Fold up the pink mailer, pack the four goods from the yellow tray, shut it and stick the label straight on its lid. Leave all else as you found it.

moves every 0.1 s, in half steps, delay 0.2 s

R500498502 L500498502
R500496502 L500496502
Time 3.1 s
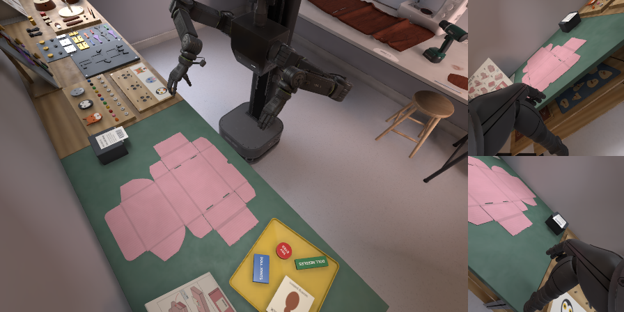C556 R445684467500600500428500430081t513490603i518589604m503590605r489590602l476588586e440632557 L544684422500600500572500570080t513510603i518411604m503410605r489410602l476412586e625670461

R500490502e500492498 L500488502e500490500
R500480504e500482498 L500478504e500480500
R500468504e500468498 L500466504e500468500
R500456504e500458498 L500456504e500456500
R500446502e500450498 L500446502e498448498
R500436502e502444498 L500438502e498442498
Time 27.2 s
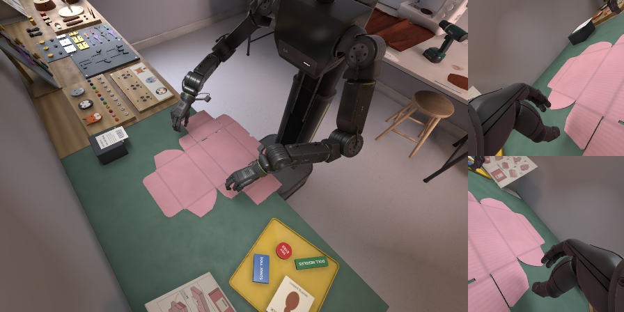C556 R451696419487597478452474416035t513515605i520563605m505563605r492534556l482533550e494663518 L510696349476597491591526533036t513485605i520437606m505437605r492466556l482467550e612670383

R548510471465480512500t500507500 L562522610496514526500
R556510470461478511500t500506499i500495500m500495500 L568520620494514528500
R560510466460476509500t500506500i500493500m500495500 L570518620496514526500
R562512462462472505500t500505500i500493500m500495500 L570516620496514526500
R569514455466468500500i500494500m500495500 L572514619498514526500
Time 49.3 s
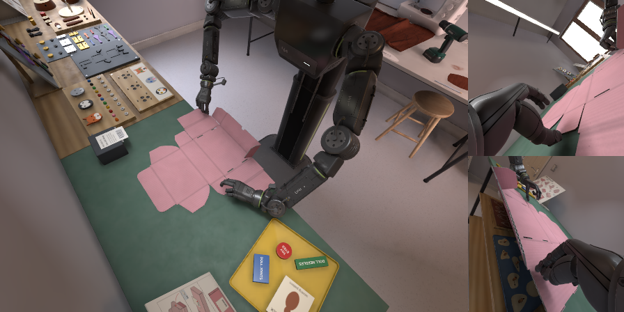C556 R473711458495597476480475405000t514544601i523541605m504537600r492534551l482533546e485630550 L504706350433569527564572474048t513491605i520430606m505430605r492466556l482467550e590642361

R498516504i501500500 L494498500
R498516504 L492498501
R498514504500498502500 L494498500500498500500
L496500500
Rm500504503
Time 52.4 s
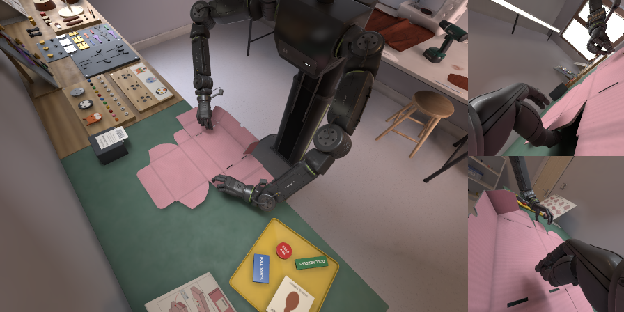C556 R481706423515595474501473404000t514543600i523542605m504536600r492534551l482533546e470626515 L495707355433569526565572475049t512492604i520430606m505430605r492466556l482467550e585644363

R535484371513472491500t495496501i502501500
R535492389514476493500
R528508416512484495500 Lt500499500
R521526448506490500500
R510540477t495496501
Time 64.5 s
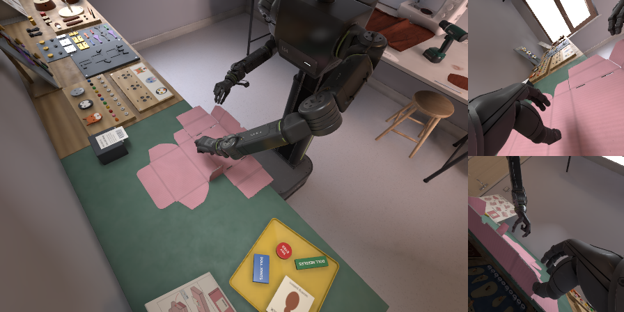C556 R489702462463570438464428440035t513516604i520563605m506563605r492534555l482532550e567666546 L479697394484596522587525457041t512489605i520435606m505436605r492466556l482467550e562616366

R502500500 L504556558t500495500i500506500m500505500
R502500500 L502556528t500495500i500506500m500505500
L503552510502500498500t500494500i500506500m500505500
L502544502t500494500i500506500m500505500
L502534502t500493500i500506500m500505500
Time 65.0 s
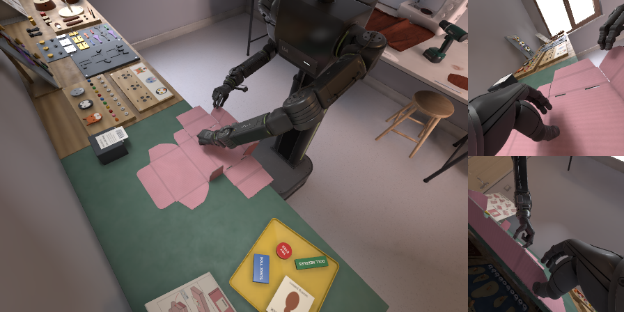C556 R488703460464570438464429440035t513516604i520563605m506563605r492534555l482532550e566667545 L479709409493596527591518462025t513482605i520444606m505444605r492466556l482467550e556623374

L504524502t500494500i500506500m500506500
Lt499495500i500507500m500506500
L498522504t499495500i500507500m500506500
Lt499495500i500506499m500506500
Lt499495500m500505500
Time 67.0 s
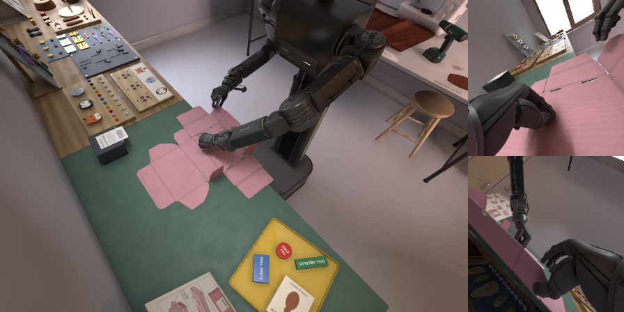C556 R486703458466570437467428439035t513516604i520563605m506563605r492534555l482532550e560668546 L479713409493596527591518462000t513456600i520460605m504466599r492467552l483467547e555626376

R471470460510458497500 Lr500500498l500500498
R477470461512456495500 Lt503485491m500504499r500500498
R483472461514454497500 Lt501492496i498508497m500500502r500499498l500499498
R489476461514454497500t500502500 Lt500501500i499503499m500497504r500499498
R497482458516456497500 Lt499507502i500499500m500494506r500499498l500499498
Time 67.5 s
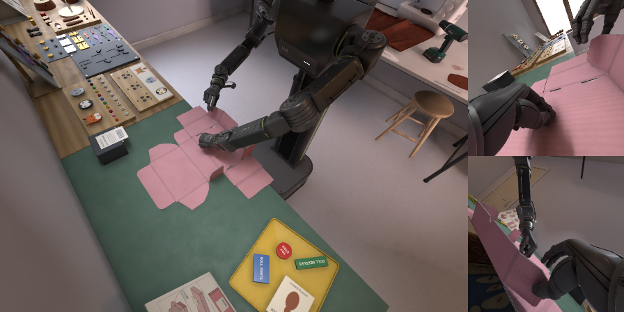C556 R481698450486575435485434427037t513514604i520563605m506563605r492534555l482532550e529663554 L479713409493596527591518462000t513456601i521460605m504467599r492466549l482467544e556626376

R505484456518458499500t500503500 Lt499505501i499499500r499499500l500499500
R513488453520458501500t500504500 Lt500498499i498503499m500496504r499499502l500500502
R521492454522458503500 Lt502487493i497509496m500500501
R527496456522458503500t501504500 Lt503480489i496512494m499504499r500499500l500500501
R533500460522458505500 Lm499504499l500499499
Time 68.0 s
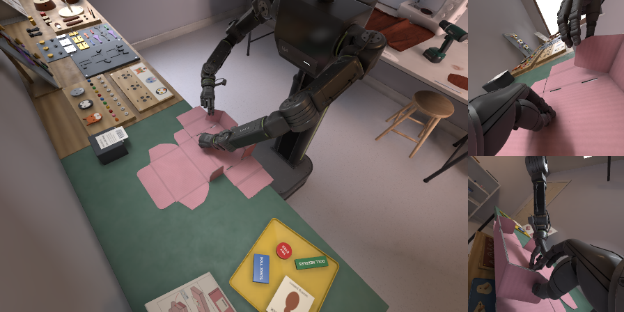C556 R482696441506583444509444418036t512515605i520563605m506563605r492534555l482532550e506656549 L479713410493596527591517462000t513458601i521461605m504467599r491465549l482466544e556626376

R537504461522460506500 Lt503484491i495510495m500504499r500499498
R540510463522460506500 Lt504484491i498512494
R542516465523460508500 Lt504485491i499511494m499501499l500500499
R548520469521460509500 Lt502493496i499506497m499498501r500499498l500499498
R553524476519464509500 Lt501502500i502502499m500494503
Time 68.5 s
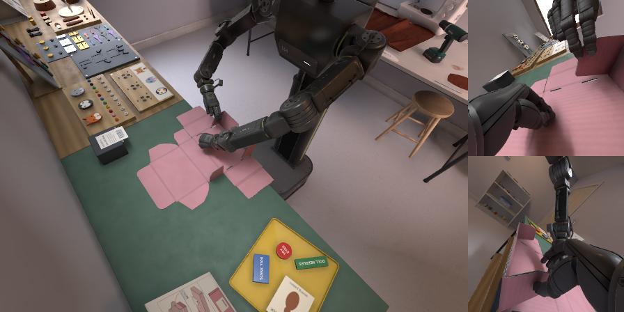C556 R490697433516591462536458417034t512517605i520563605m506563605r492534555l482532550e495655537 L479713410493596528591518462000t512455600i518461604m504468599r491464547l481465543e556626375

R555526484517468509500t501500500 Lt500508503i503499501m500491506
R552526494515474509500 Lt500509503i502498501r500501501l501501501
R546524505513482509500t501499500 Lm499492505r500501503l501502503
R533518508509490507500 Lr500501504l501502503
R518510505 Lt498506502r500501503l501501503
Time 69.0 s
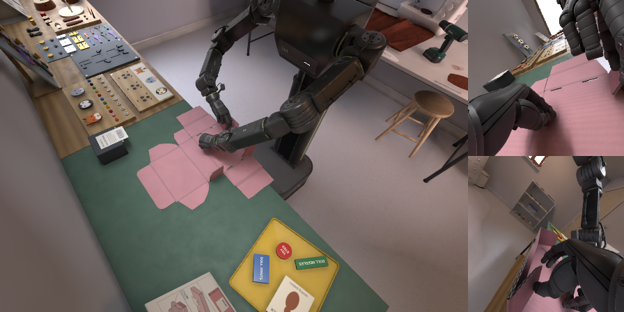C556 R500702431517595476555470422034t512517604i520563605m506563605r492534555l482532550e493657530 L479713409493596527591518462000t513457600i521460605m504466599r491464546l482465542e556626375

R498492498500504500500 Li501498501
R478470494496510496500 Ll500500501
R463452490494516494500t502500500 Lt498506502m499492506r500500501
R455440491492518495500
R449430493492520495500 Lt499507502m498492506
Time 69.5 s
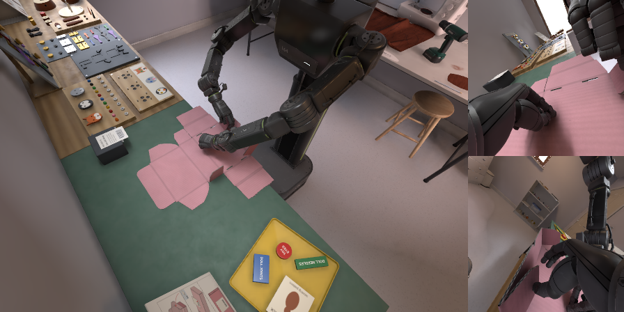C556 R499700431516596477554472421035t513516604i520563605m506563605r492534555l482532550e492656530 L479713409493596527591518462000t512457600i521460605m504466599r492465550l482466546e556626375

R443420494492520495500t499500500
R452434495494516496500 Lt499507502
R472460498 Lt498507502i501498501
Li502498501
Lt498507502
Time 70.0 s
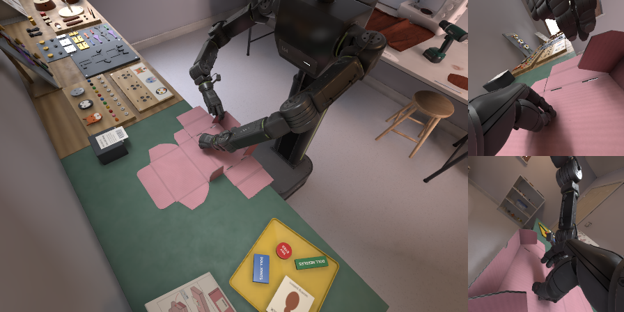C556 R489687430516594470543466417035t513516604i520563605m506563605r492534555l482532550e489651532 L479713409493596527591518462000t513457599i521460605m504466599r492465551l482466546e556626375

hold
hold
hold
hold
R504498498 Lt498506502
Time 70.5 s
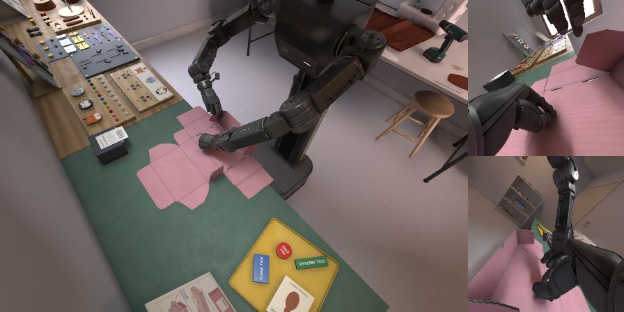C556 R489686430516594470543466416035t513516604i520563605m506563605r492534555l482532550e489651533 L479713409493596527591518462000t513458599i522460605m504466599r492465551l482466546e556626375

R508498497
hold
R506498498
hold
hold
Lt497507502
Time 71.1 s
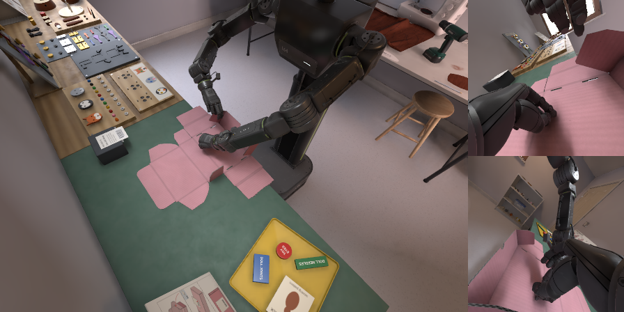C556 R490686430516594470543466416035t513516604i520563605m506563605r492534555l482532550e489651533 L479713409493596527591518462000t513458599i522460605m504466599r492465551l482466546e556626375

hold
R494502500498502500500t500495500i500505500m500505500 L510494497500498500500
R476506498496504498500t500493500i500507500m500507500 L519466487498496502500
R460510497494506496500 L538446469498492504500
R452510497492506497500 L564450446496488506500m498493505
R450512497492508497500 L587468428494484506500
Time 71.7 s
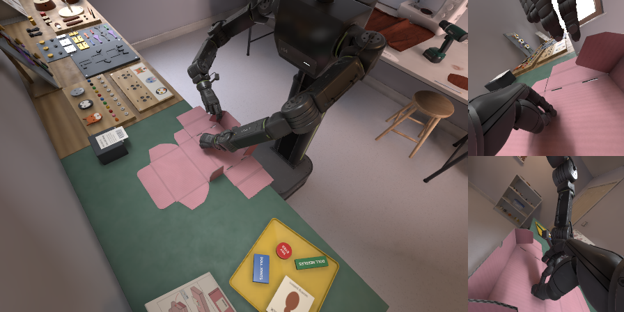C556 R487687429516593468542464416045t513511605i520568605m506568605r492534555l482532550e489652533 L480711408492596527591518463000t513458599i523460605m504465601r492465551l482466546e557625374

R450512499492508497500 L601484419492482507500
R448514500492508497500 L605492417490480507500t498503501m500499500
R448514500490508497500 L607496419490478507500t499498499i498502499m500501499
R446514500490508497500 L609496422488478507500t500488494i496507497m500506496
R448514502490510497500 L613494428488476507500t501479489i494512495m499511493r500500499l500500499
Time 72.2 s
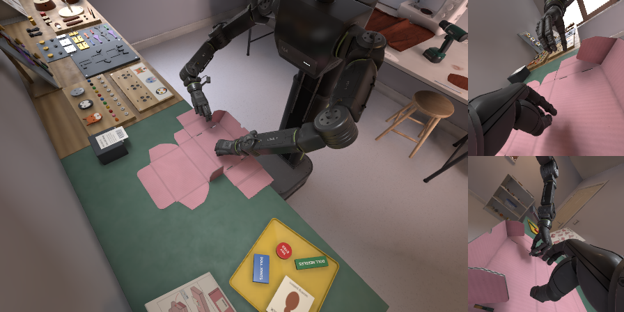C556 R475690428517590461536457417049t513509604i520570605m506570605r492534555l482532550e490654530 L500705391484597519595521475000t511463600i523459605m502459604r492465551l482466546e583621355

R446514502490510497500 L618494440488476505500t500486493i497507497m501509494r500500498l500499498
R448514504490510499500 L623492454488476505500t499498499i501503499m499504498
R446514504490510499500 L628490467488476505500t496507502i503499501m497499501r500499498l500499498
R446514506490510499500 L631488477488476505500i500498501r500499498
R446514506488510497500 L615494484490480503500r500499500l501500500e621500518
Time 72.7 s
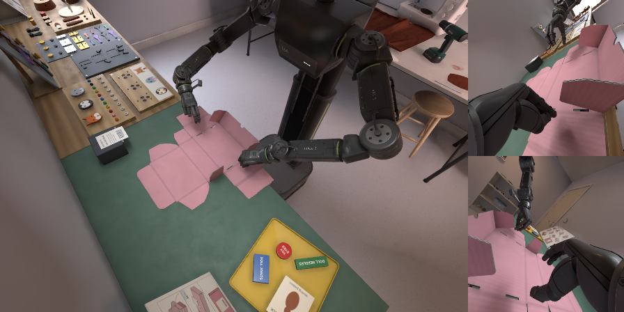C556 R464692428517587454530451418049t513509604i520570605m506570605r492534555l482532550e490656527 L522704379478597508597523489000t513458599i521462604m504461604r492465549l482465544e608624350

R446514506488512497500 L580512491494486502500t497505501r500501501l501501502e577506517
R448516506488512497500 L542532497r500501502e531516512
R446516508488512497500 L516546501r500501502l500501502e505530510
R446516508488512497500 L504546502
R447514510486512499500 L502538502m500499500
